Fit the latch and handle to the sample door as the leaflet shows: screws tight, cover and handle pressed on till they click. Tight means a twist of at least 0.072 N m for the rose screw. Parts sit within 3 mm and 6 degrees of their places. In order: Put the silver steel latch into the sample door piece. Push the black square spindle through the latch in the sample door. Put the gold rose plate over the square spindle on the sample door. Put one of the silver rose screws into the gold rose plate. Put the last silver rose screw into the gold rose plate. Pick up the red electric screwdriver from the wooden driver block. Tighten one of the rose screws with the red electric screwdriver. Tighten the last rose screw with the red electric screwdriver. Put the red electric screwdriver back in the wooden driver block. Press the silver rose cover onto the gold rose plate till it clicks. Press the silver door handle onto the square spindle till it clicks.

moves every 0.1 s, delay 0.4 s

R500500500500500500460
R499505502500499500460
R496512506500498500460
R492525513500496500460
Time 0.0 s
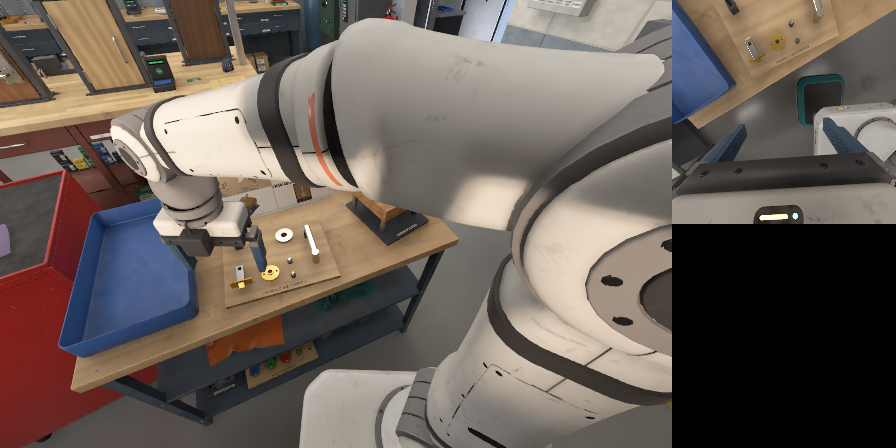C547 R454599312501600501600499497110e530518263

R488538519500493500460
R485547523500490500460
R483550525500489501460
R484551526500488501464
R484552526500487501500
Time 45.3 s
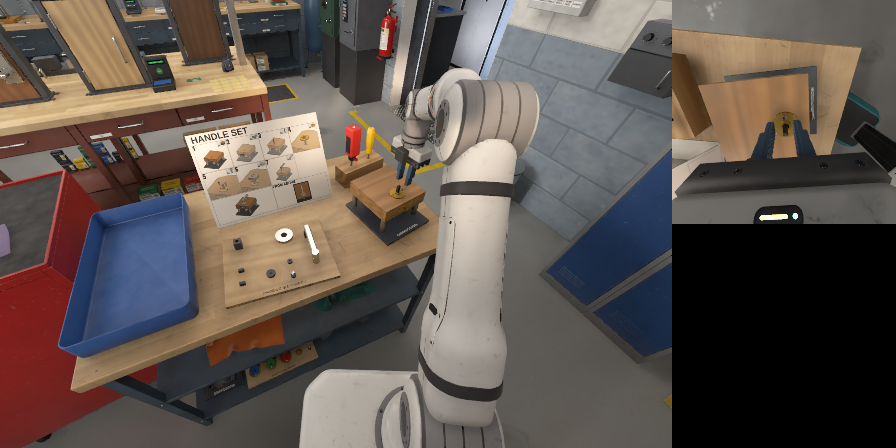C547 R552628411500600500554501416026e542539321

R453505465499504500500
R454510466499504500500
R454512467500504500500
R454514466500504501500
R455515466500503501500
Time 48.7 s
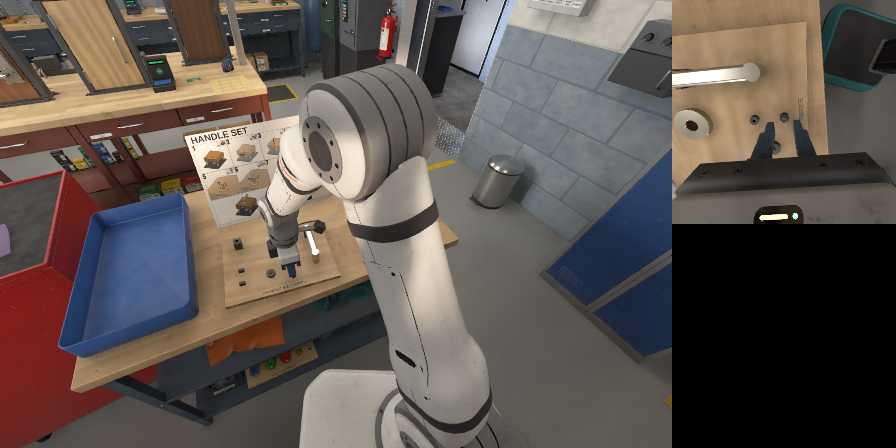C547 R470664351500600500530500405026e505533302

hold
R500499500500500500474
hold
hold
hold
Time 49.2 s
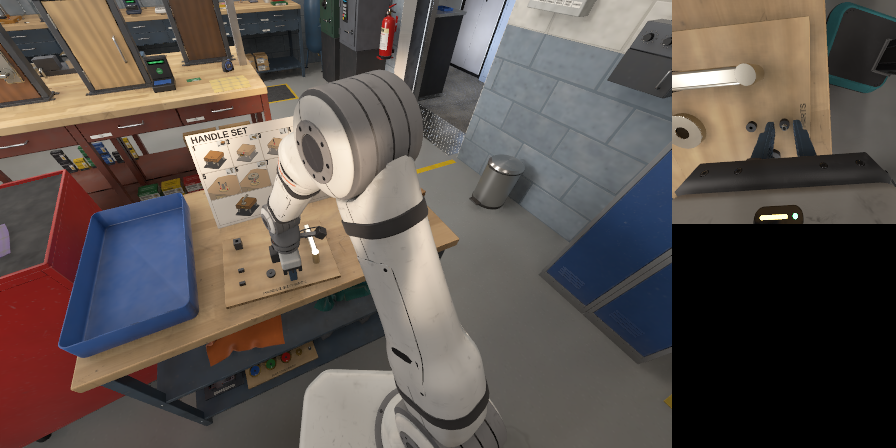C547 R470666351500600500530501405026e504535304

hold
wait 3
R500492500
R501482500
R507468504500499500500
R515459509500498500500
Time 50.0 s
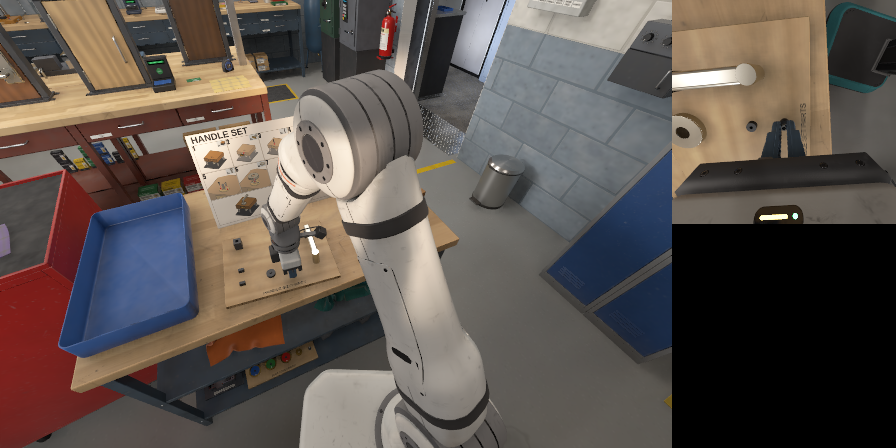C547 R470666351500600500530500405008e504534304

R526459517500497500500
R536466523500496500500
R542474528499495499500
R545478530500494499500
R547482530500494499500
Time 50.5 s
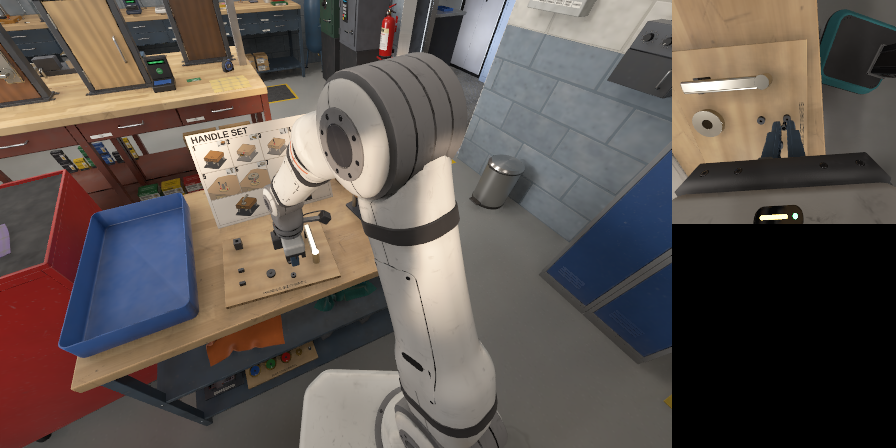C547 R475650355499600501533501405008e512528297

R548485530500495500500
R548488531500495500500
R548489532501495499500
R548490532501495499500
R549491531500496499500
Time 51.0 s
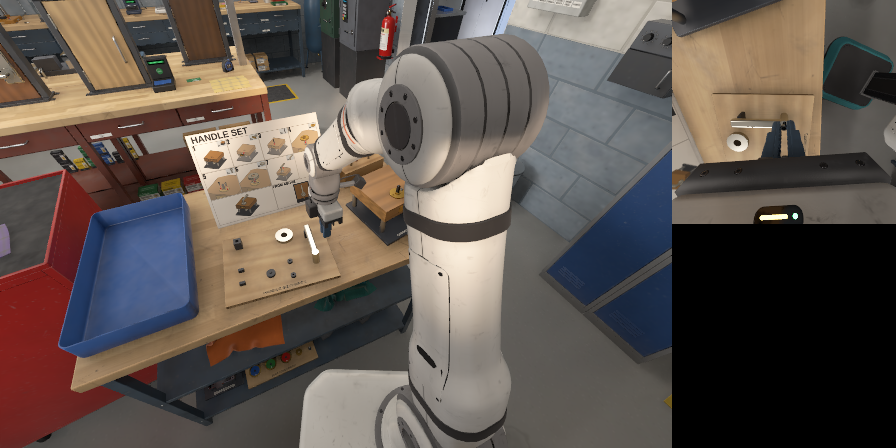C547 R499639369499600500541500409008e523526298

R549492531500495500500
R549492532500495500500
R548492531501494499500
R546493531501494499500
R541496527
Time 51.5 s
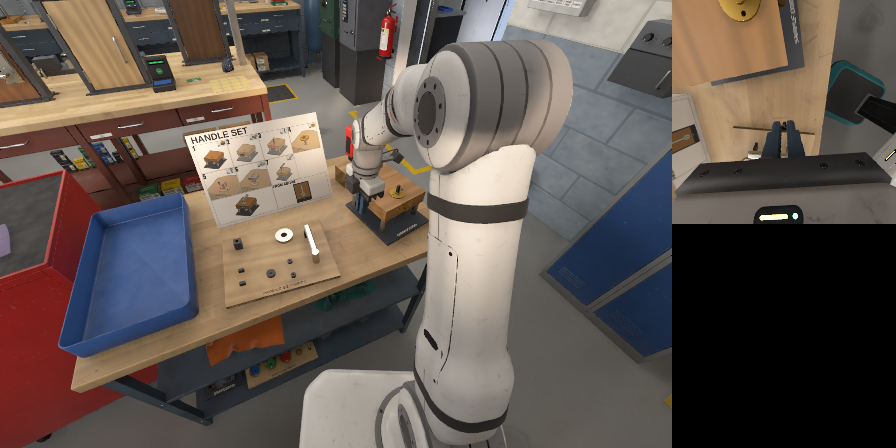C547 R524634385499600500549500413008e532529305

R534498522
R522501514
R512503508500499500500
R505503503
R503502501
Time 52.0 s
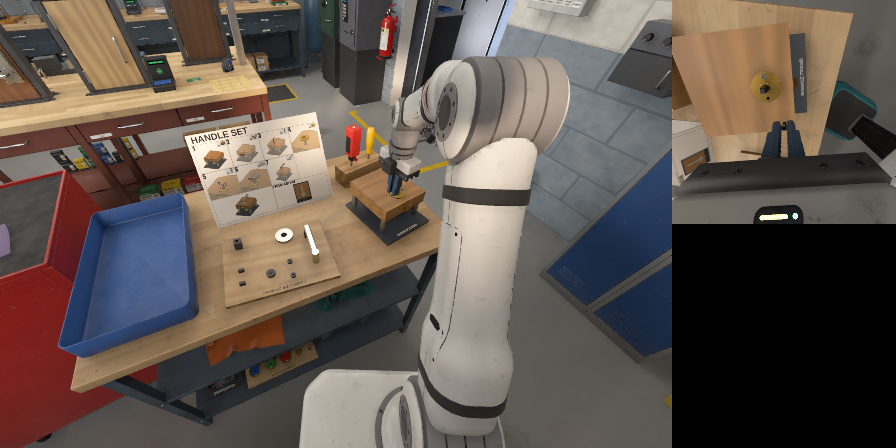C547 R546631399499600500555500417008e540534314

hold
hold
hold
hold
hold
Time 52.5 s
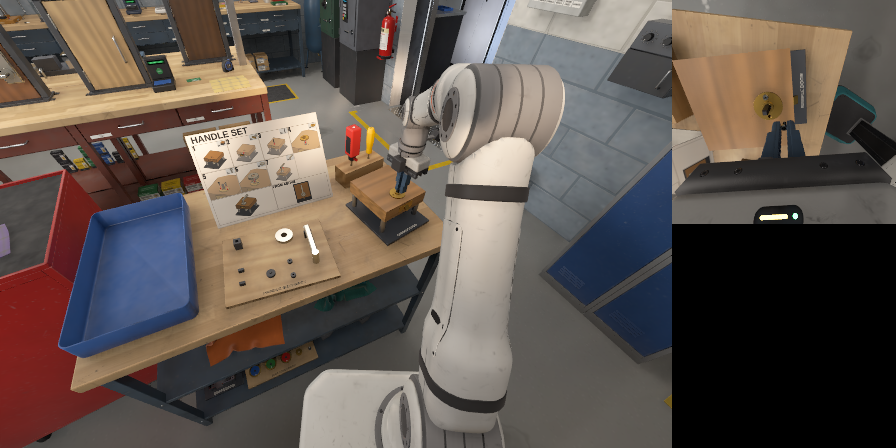C547 R549632401499600500556500417008e542536317

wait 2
R497502505
R494506509
R491510513500500499500
R491511512
R494509509
R497508504
R499507501
R500506500
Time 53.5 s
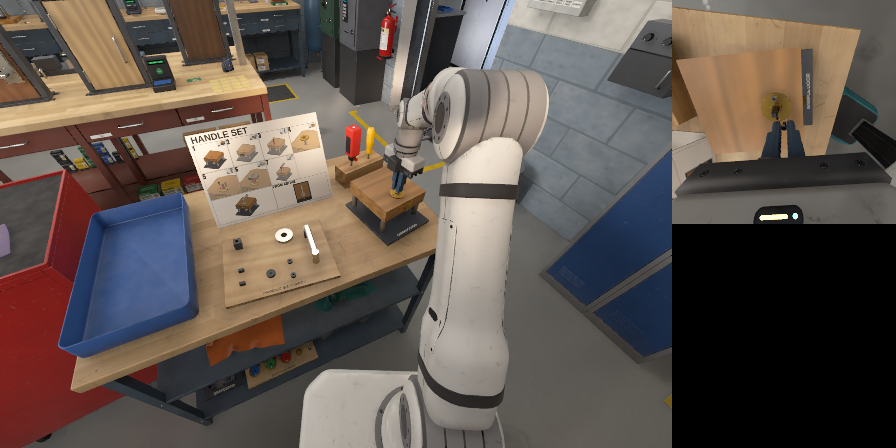C547 R546636406501600500556500417008e541539321

R500505500
R500505500
hold
hold
hold
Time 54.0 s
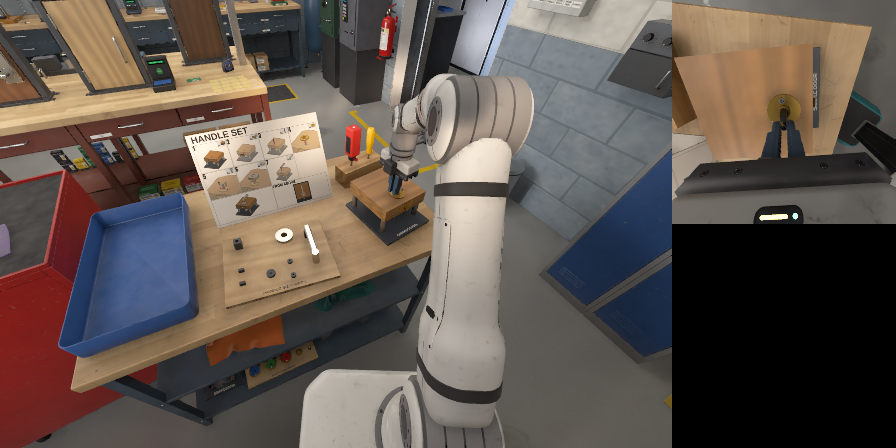C547 R546639407500600500556500417008e540541323

R500501499
R500502500
R501503500
R500503500
hold
hold
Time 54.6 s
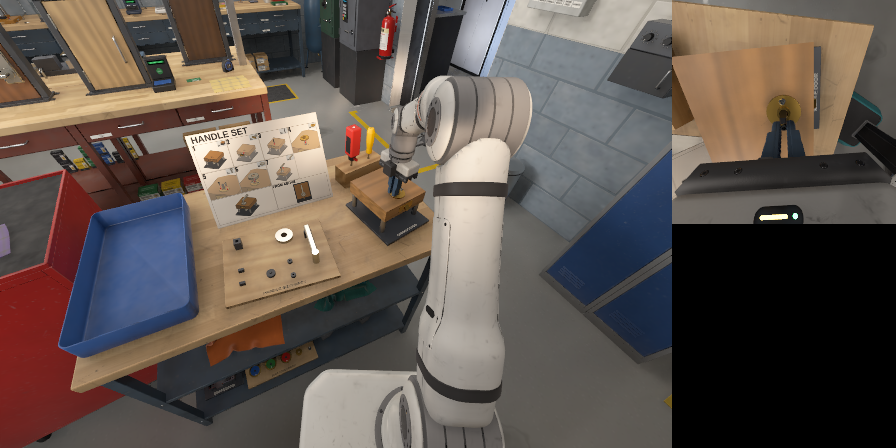C547 R546641407500600500556500417008e540541323

hold
R500500500500500500515
R500500500500500500514
hold
hold
R500499500
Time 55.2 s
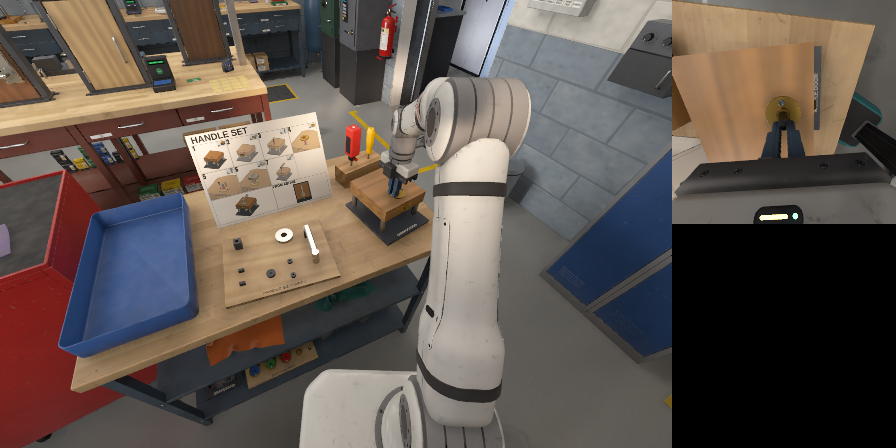C547 R546641407500600500556500417008e540541324

hold
hold
hold
hold
hold
R500493500
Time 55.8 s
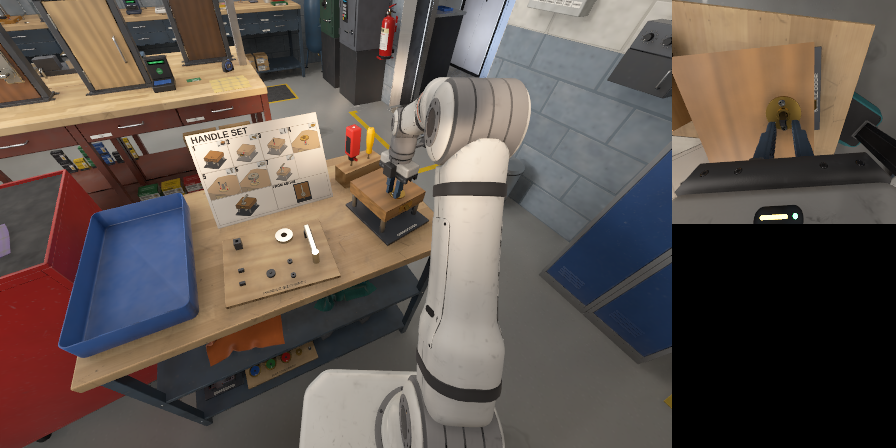C547 R546641407500600500556500417022e540541324

R500485500
R500482500
R500486499
R500492500
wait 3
R500498500
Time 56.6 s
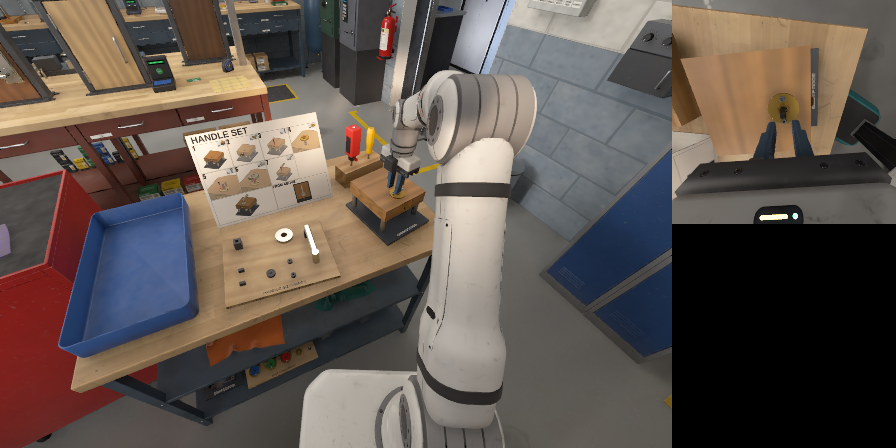C547 R546635407500600500556500417022e540540321

R500492500e500492500
R500484500e500484500
R500477500e500478499
R500473499e500477498
R500474500e500477498
R500476500e500478499
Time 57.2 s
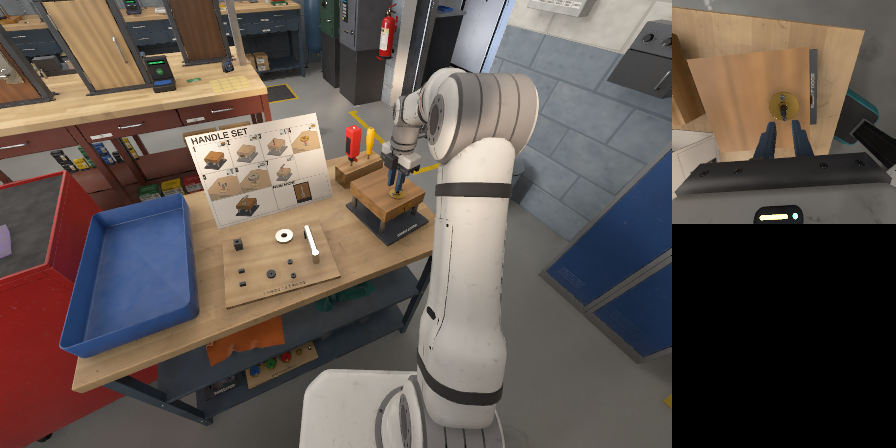C547 R546634407500600500556500417022e540539321

R500480500e500479500
R500479500e500479500
R500480499e500479500
R500479500e500479500
R500481500e500479501
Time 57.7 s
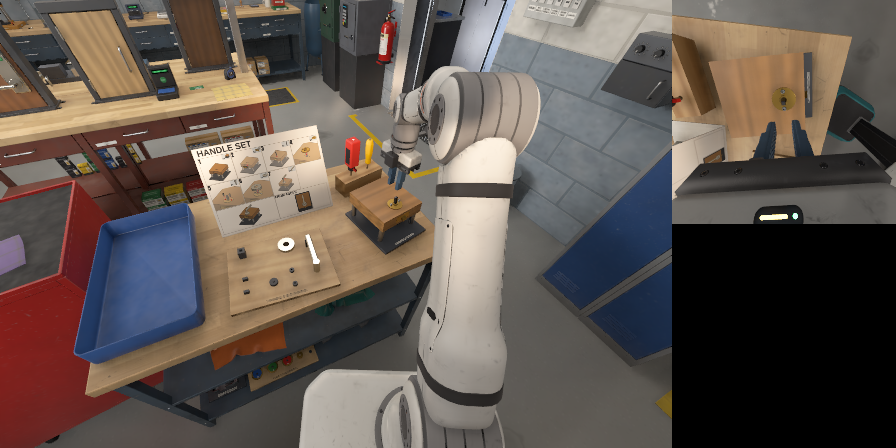C547 R546633407500600500556500417022e540539321

R500486500e500481502
hold
hold
hold
hold
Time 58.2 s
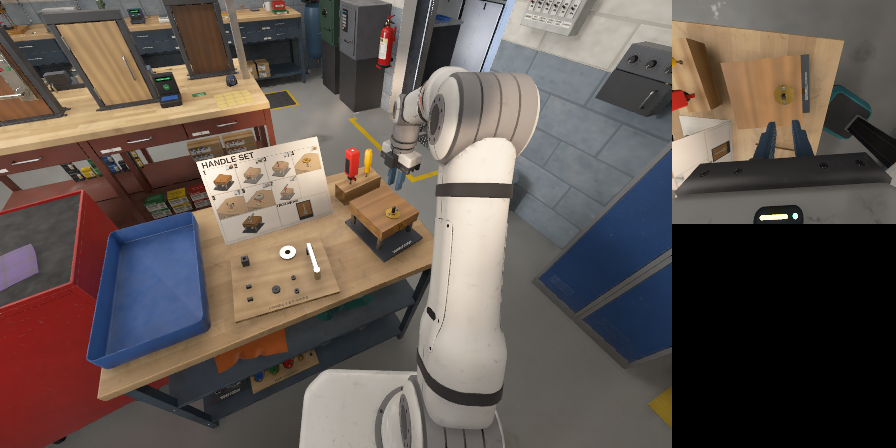C547 R546634407500600500556500417022e540539321

hold
R495499505500500500540
R488499512500500500540
R477498523500500500540
R469498532500499500540
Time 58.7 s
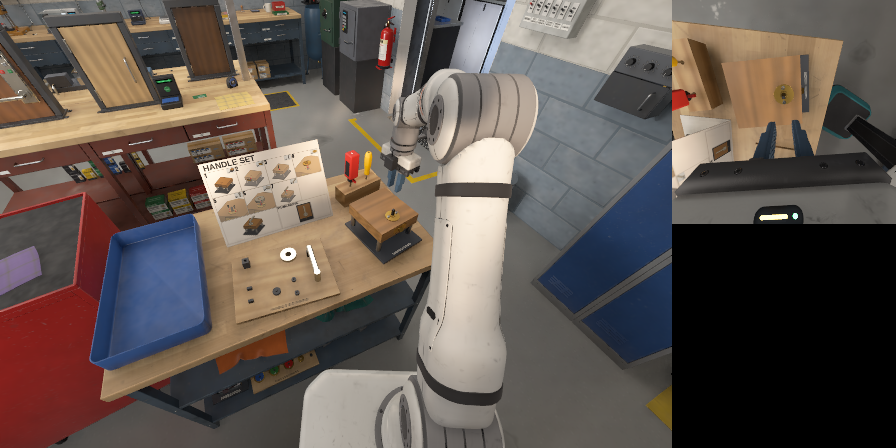C547 R546635407500600500556500417022e540540322

R464498537500499501535
R462499539
R462499539
R463501537
R467502532
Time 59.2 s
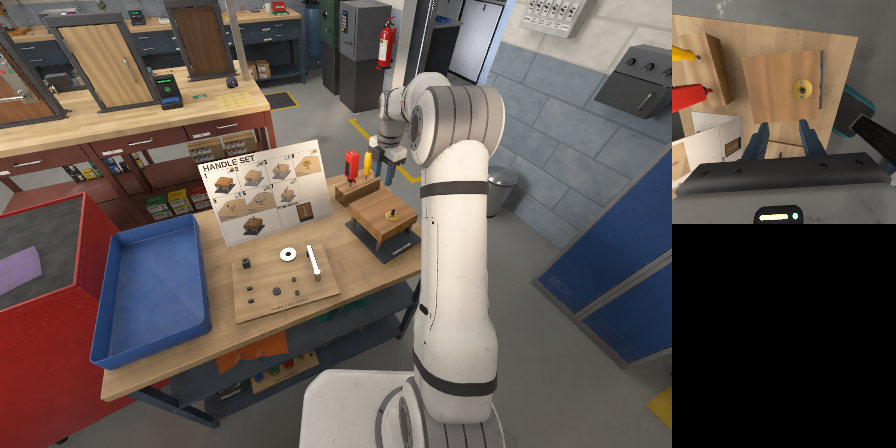C547 R532634421500600500556500417056e535548331

R474503526
R483504517
R490505510
R496503504
hold
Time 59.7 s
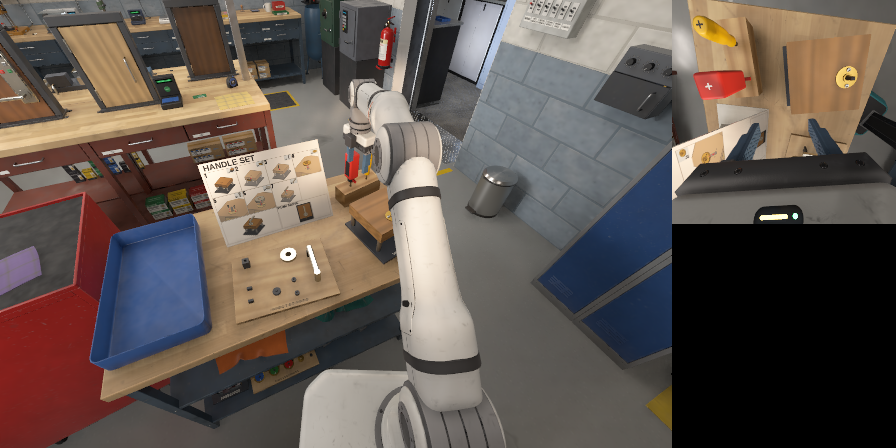C547 R516635438500600500556500417068e527568345

hold
hold
hold
B502500500
B509500500
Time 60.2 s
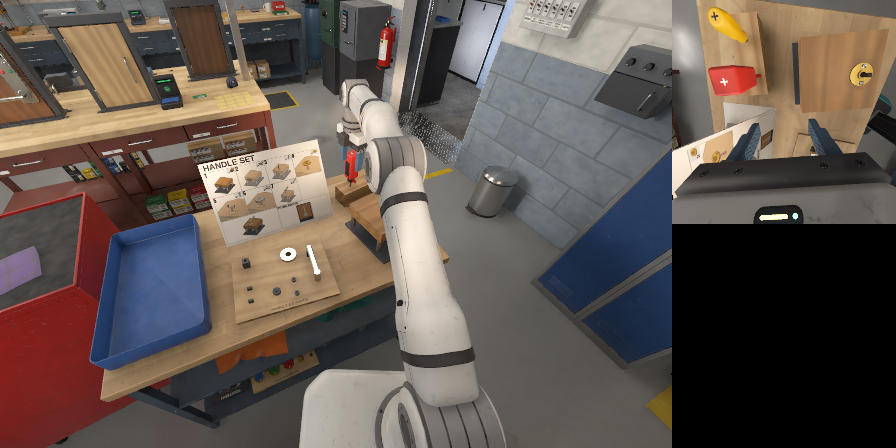C547 R514636440500600500556500417068e525573348

R500500501500499500500 B519500500
B528500499
B534500499
B537500499
B538500499
B535500498
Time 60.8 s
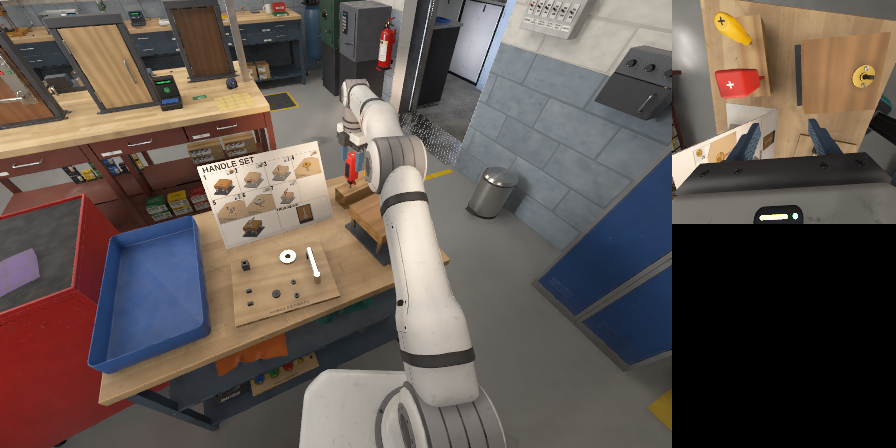C547 R514636440500600500557500418068e525573350

B529500498
R500499498 B521500498
B512500498
hold
hold
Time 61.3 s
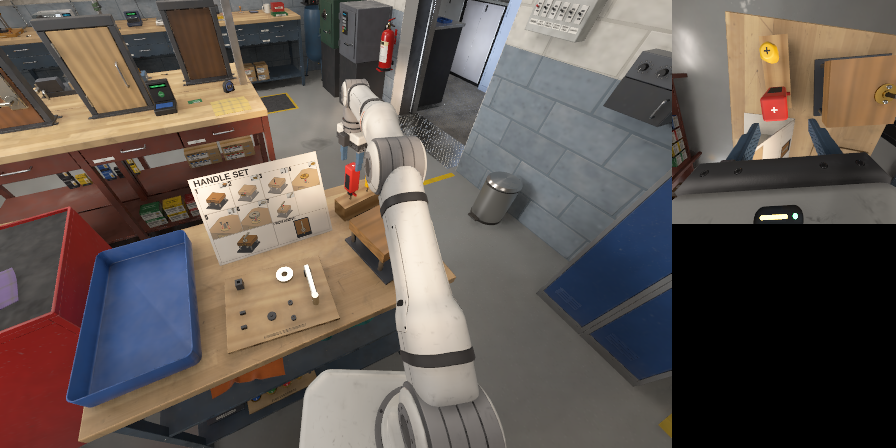C547 R514636440500600500557500418068e525573348

hold
hold
hold
hold
B500500500
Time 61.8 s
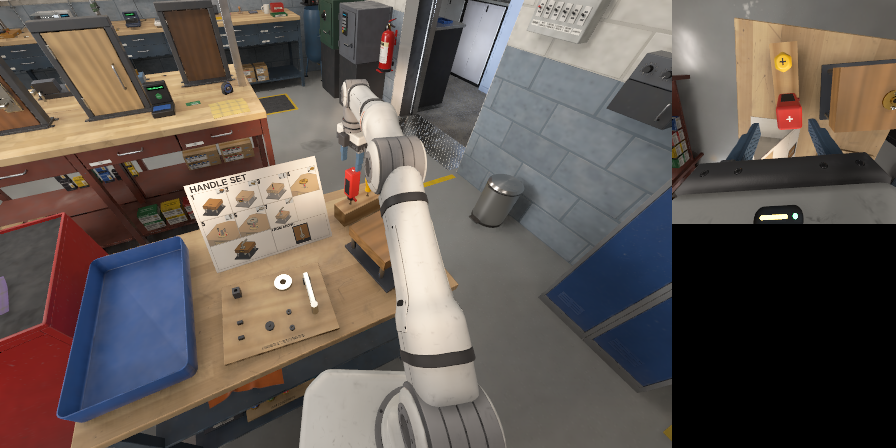C547 R514636440500600500557500418068e525573348

hold
hold
hold
hold
hold
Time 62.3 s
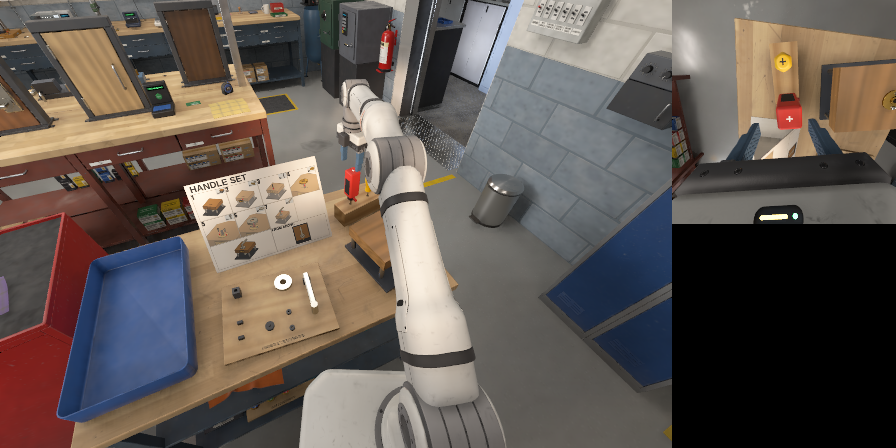C547 R514636440500600500557500418068e525573347

R503507497
R506514495500501500500
R506522495
R503527498
R500531499
R500529500
R500522499
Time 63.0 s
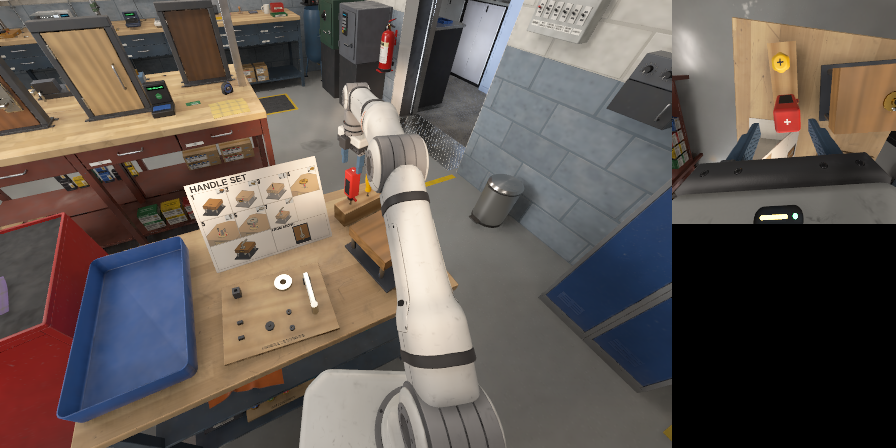C547 R516640439500600500556500417068e526571347

R500515499
R500508500
hold
hold
R500499499500500500460
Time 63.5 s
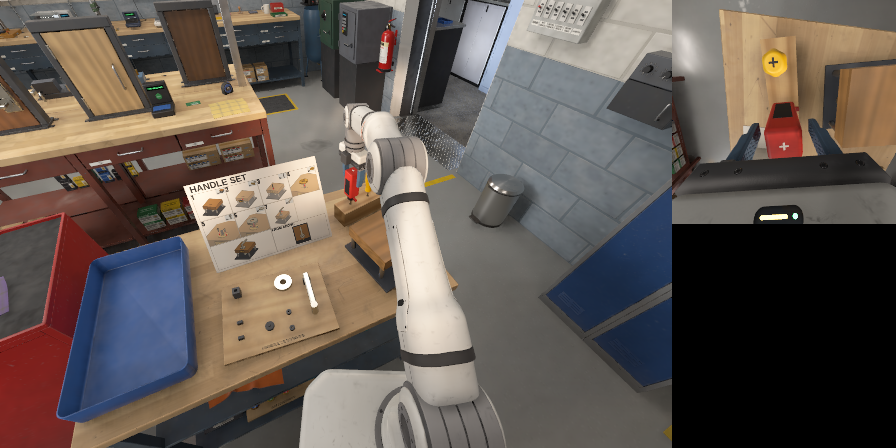C547 R516654438500600500556500417068e526574348

R500499499500500500460
R500499500500500500460
R500499500500500500460
R500500500500500500460
R500500500500500500460
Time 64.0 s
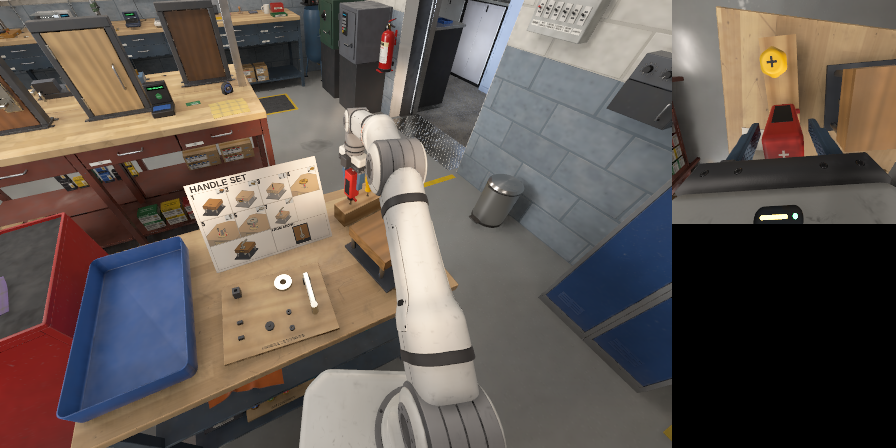C547 R516655438500600500556500417067e526574348

R500500500500500500460
R500500499500500500490
R500500499500500500490
R500500500500500500490
hold
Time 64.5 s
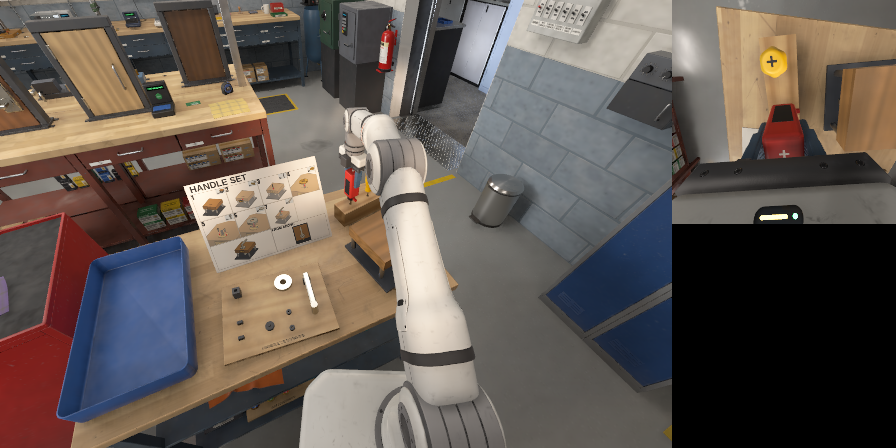C547 R516655438500600500556500417042e526574348

hold
hold
hold
R500492499
R500483499
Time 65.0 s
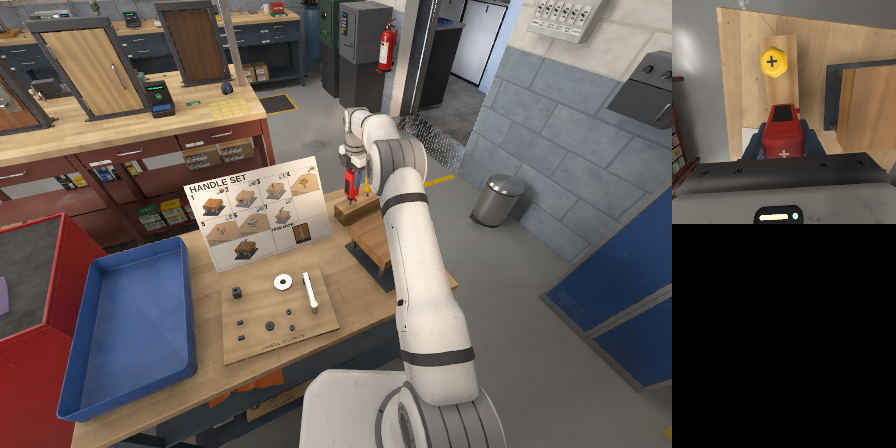C547 R516655438500600500556500417042e526574348

R500471500
R500463499
R500459500
R501458499
R502456494
R505454486
R509458472
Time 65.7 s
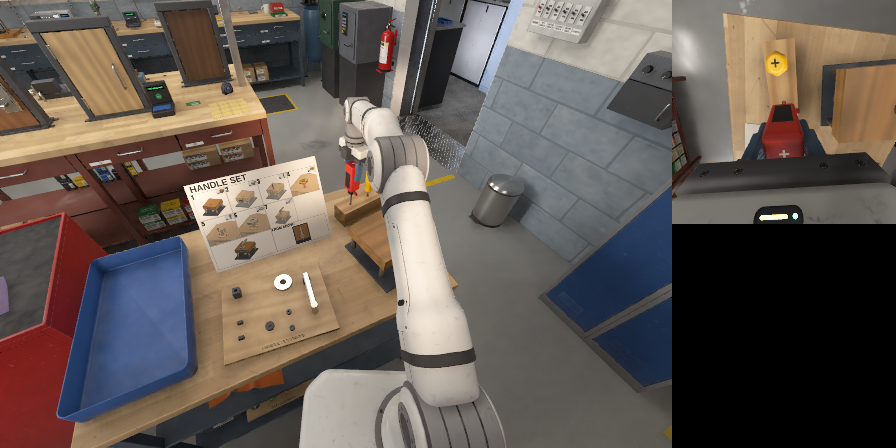C547 R516641438500600500556500417042e526571346

R514467460
R516478451
R518487448
R519494447
R520497447
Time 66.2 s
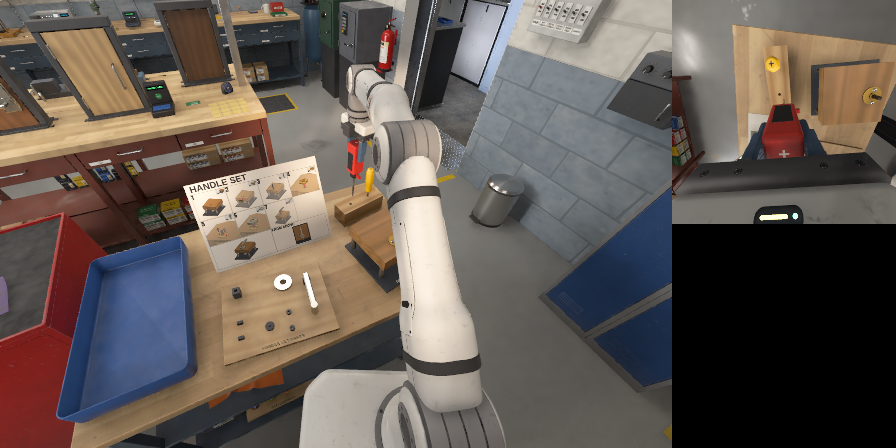C547 R519622430500600500556500417042e529554336

R521497447
R523497449
R528497452
R531498457
R530500465
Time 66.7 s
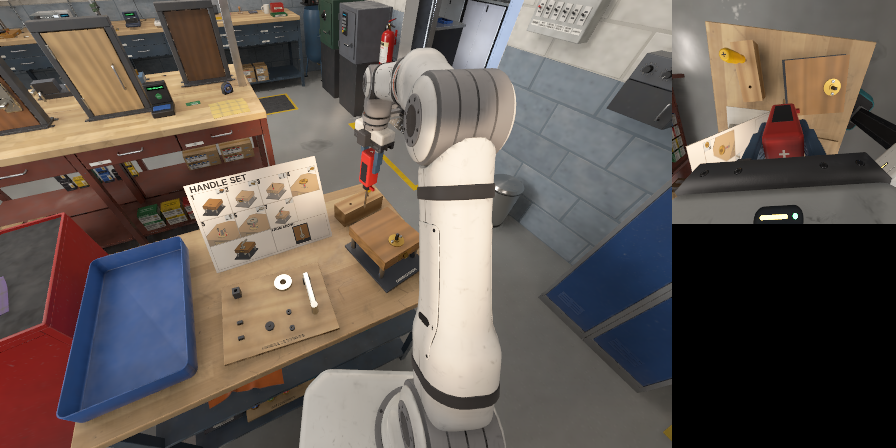C547 R528618404499600500556501417042e534533312

R526503475500501499500
R517505486
R509506494
R503504498
R501502499
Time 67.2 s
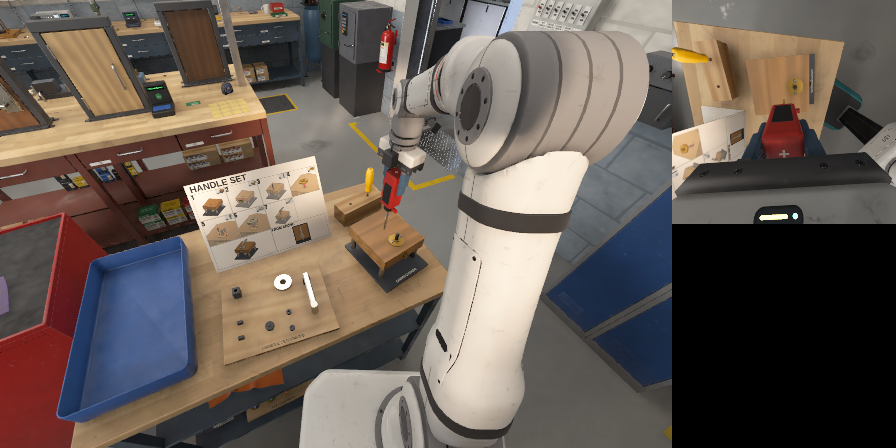C547 R542618382499600500556501417042e539524295

hold
hold
hold
hold
hold
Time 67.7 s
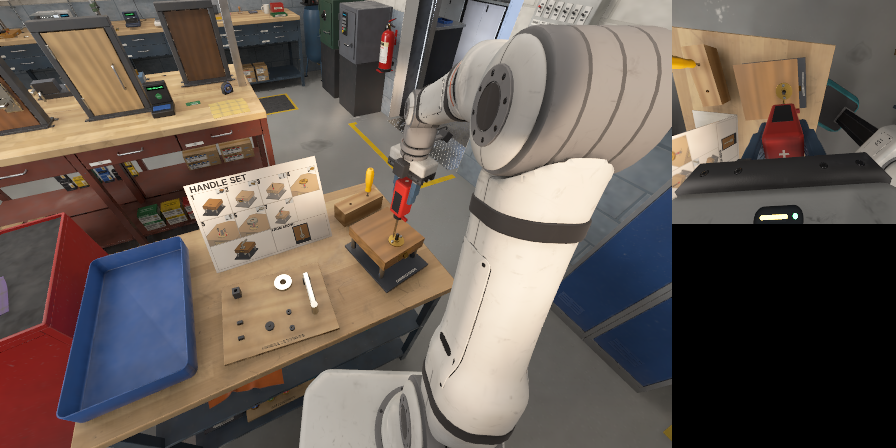C547 R545621379500600500556500417042e539524295

R500504499
R499508498
R499511498499500500500
R500510499
R500510500
R500511500
R500512500500500500500
hold
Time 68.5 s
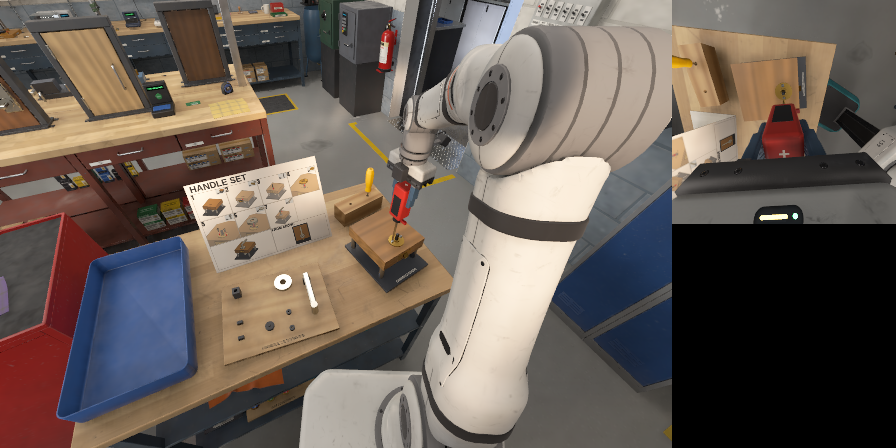C547 R545624379500600499556499417042e539525296

hold
R500512499
hold
hold
R500512501
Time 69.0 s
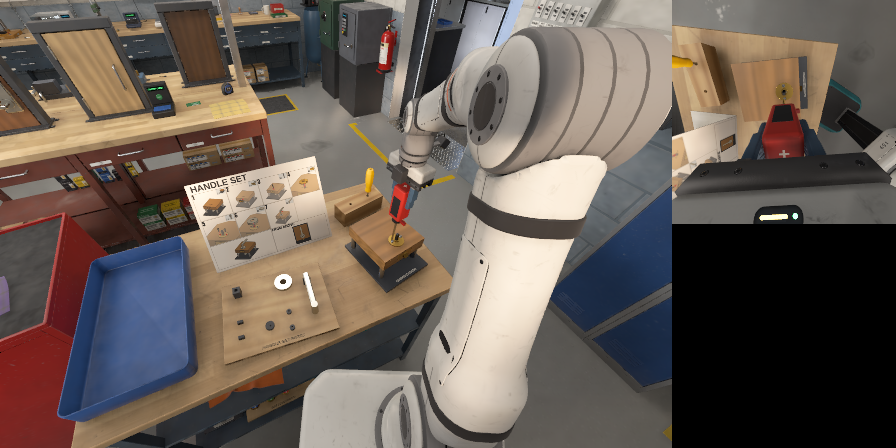C547 R545624380500600502556501417042e539524296

hold
hold
hold
R499512501
hold
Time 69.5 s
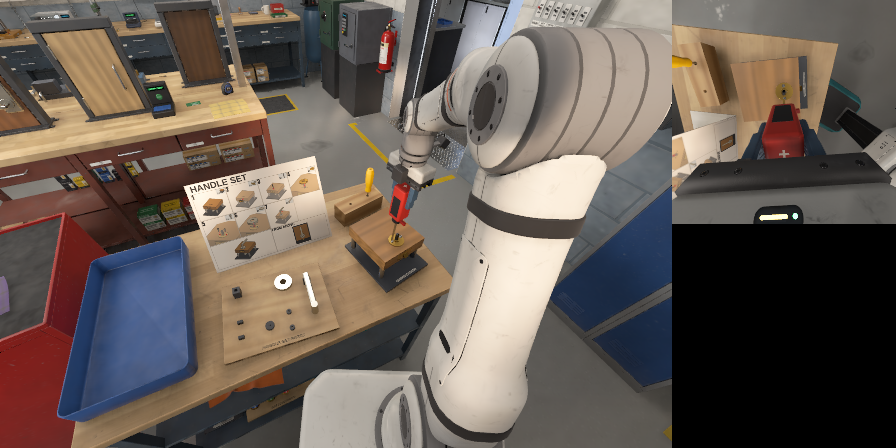C547 R545625380501600501556500417042e539525297

hold
hold
hold
R501512500
hold
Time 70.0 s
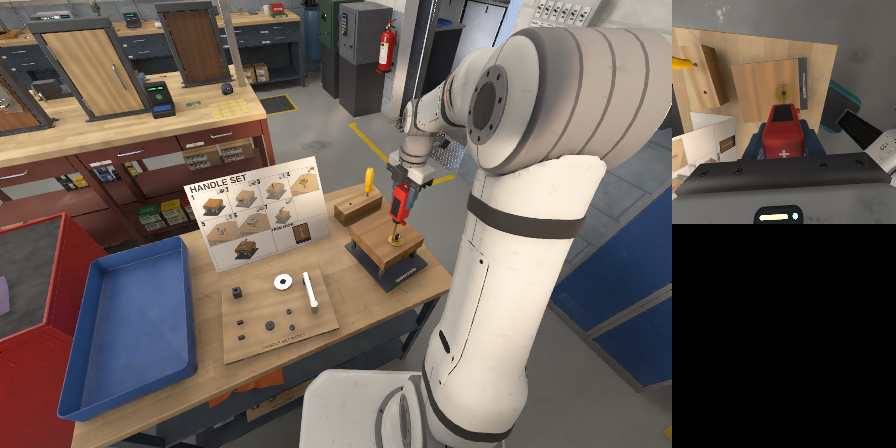C547 R545625380501600501556500417042e539525297

hold
hold
hold
hold
hold
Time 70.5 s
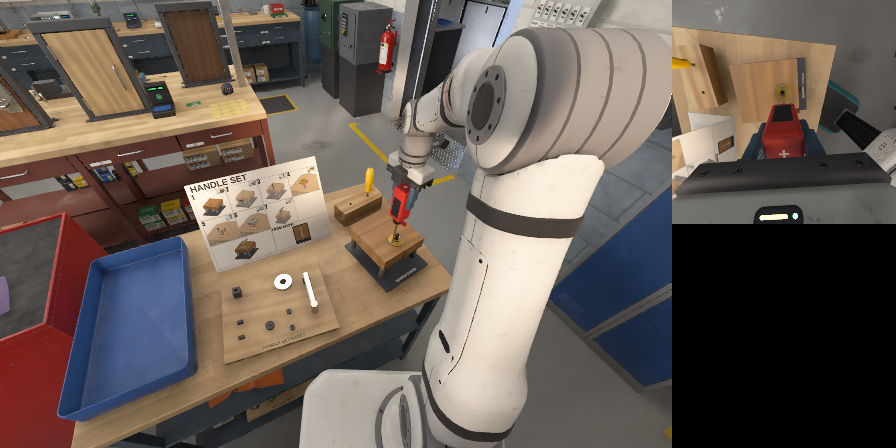C547 R545625380500600500556500417042e540525297

hold
hold
hold
hold
hold
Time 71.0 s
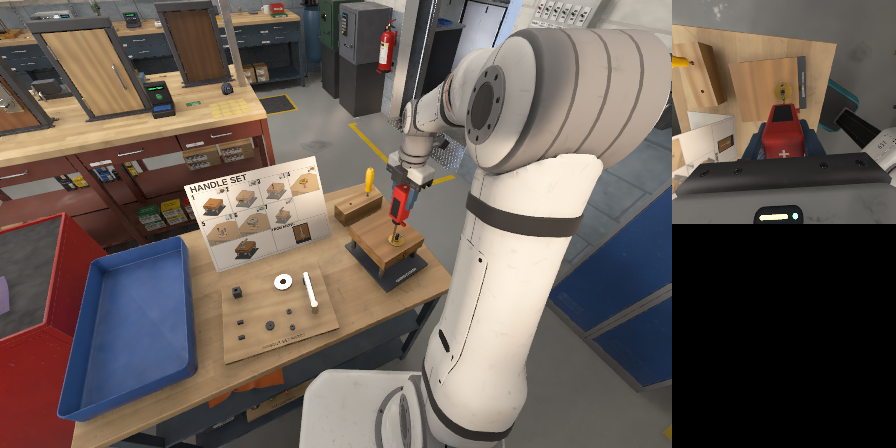C547 R545625379500600500556500417042e540525297

hold
hold
R500508499
hold
hold
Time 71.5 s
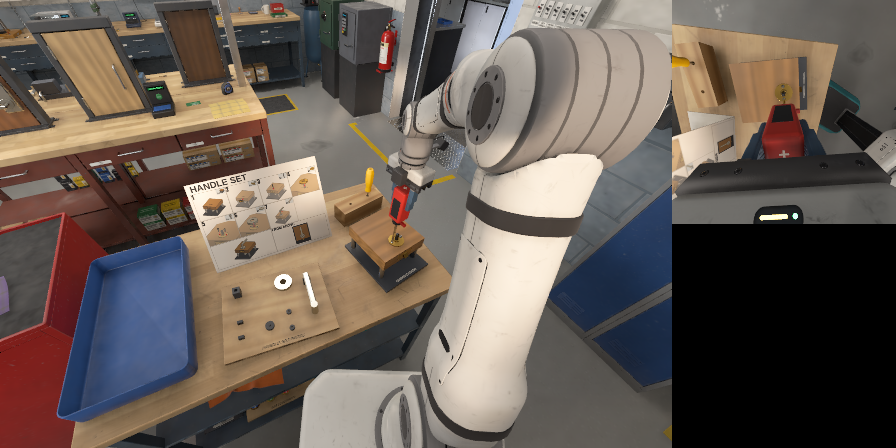C547 R545626380500600500557500418042e539525297

hold
hold
R499501500
R499493500
R500480500
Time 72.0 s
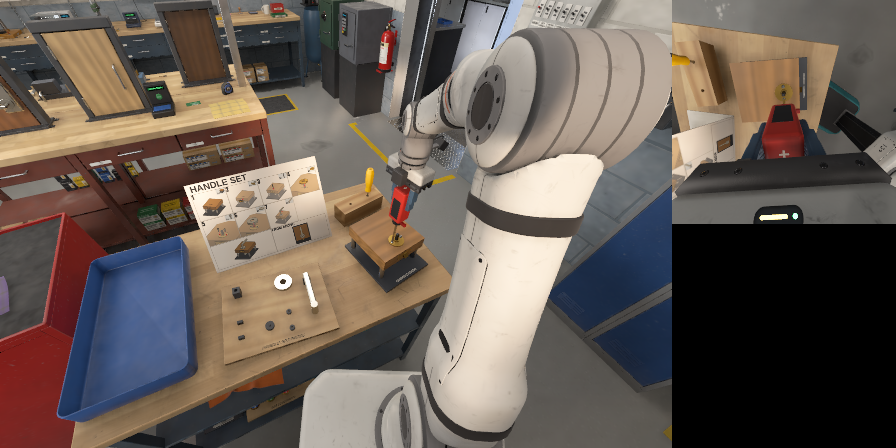C547 R545626379500600501557500418042e539525297

R502468500
R509461504
R516478508
R518500514
R515511512
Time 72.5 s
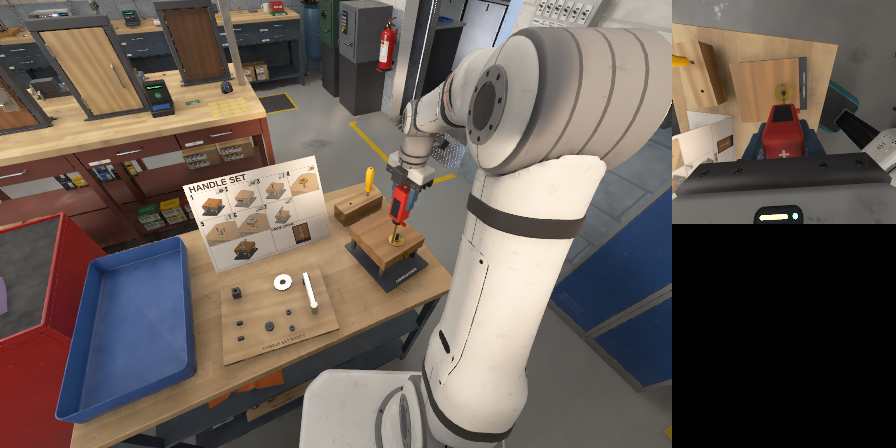C547 R545621379500600500556500417042e540524294

R509512504
R503509501
R500506500
R500503500
hold
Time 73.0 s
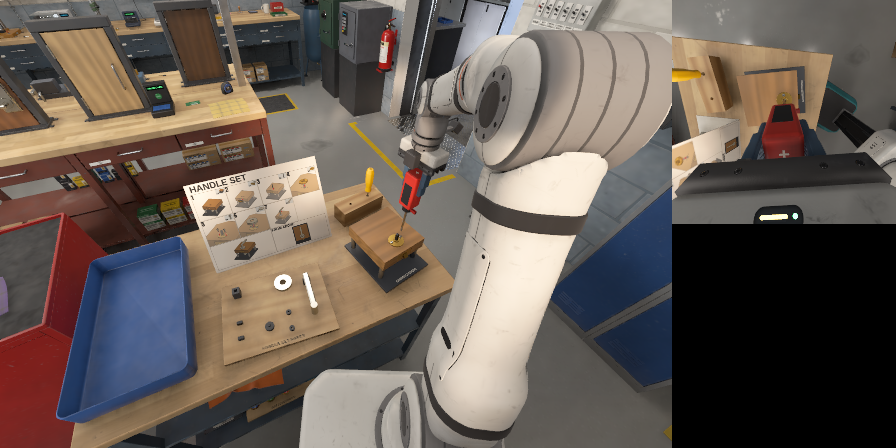C547 R552619384500600500556500417042e542526299

hold
hold
hold
hold
hold
hold
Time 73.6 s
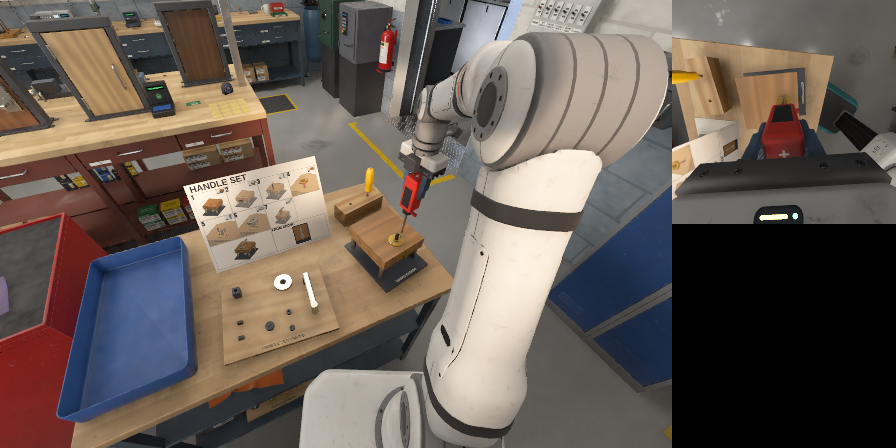C547 R553621384500600500556500417042e542526299

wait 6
R500504500
R499509500
R499512500
R500511499
R500510499
R500509499
R500510500
R500511500
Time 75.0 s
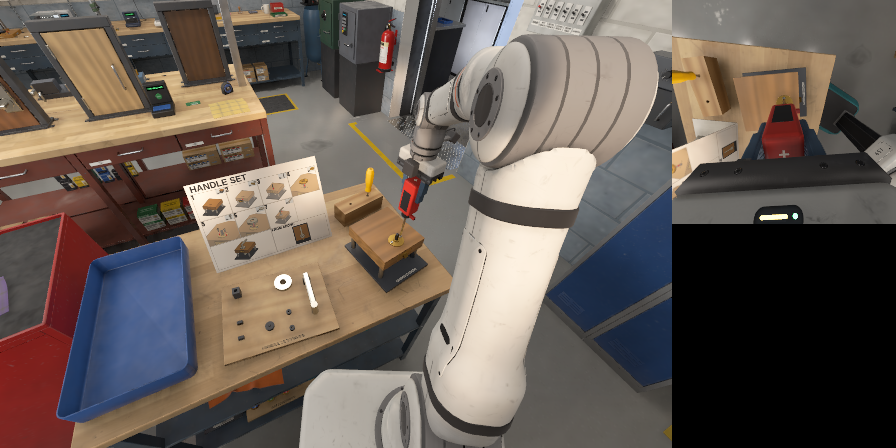C547 R552625384500600500556500417042e542527301

hold
hold
hold
hold
hold
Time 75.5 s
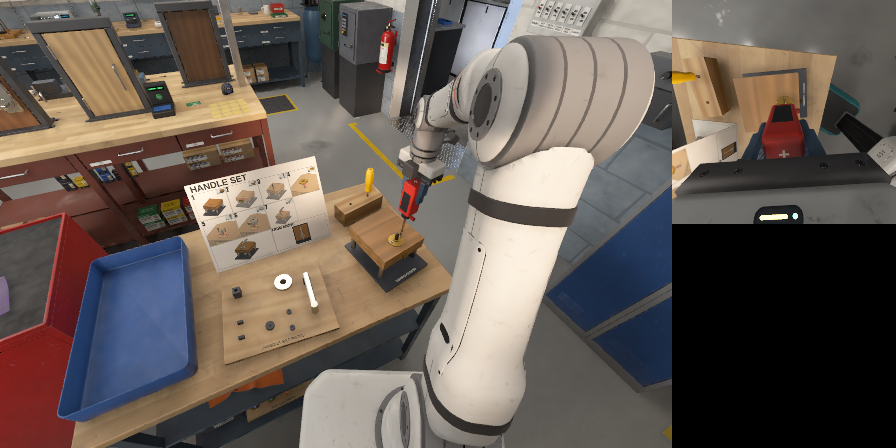C547 R553625385500600501556500417042e542527302

hold
R500511500
hold
hold
hold
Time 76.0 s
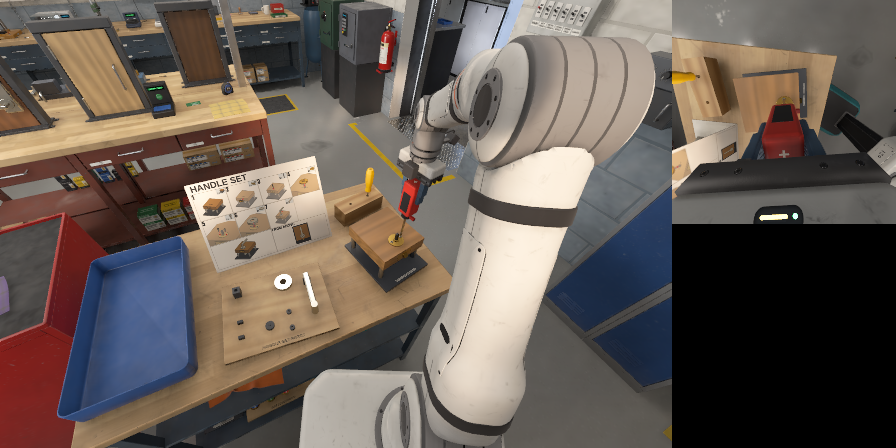C547 R553625385500600500556500417042e542527302

hold
hold
hold
hold
R500510499
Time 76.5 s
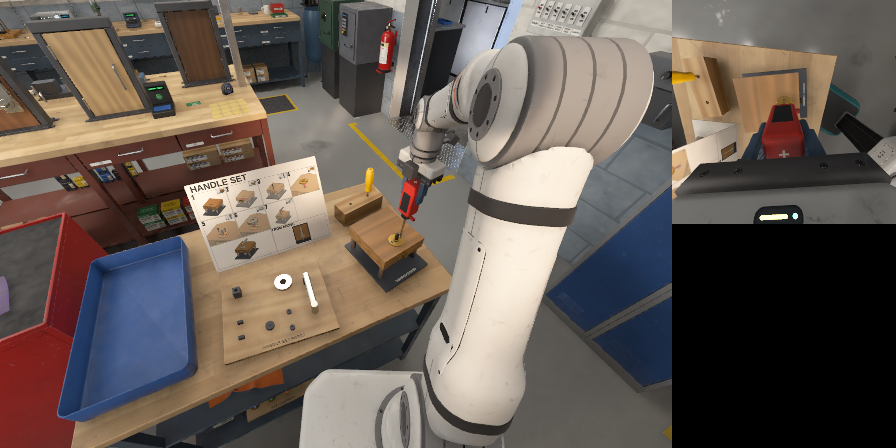C547 R553625385500600500556500417042e542527302

hold
R500510500
R500510500
hold
hold
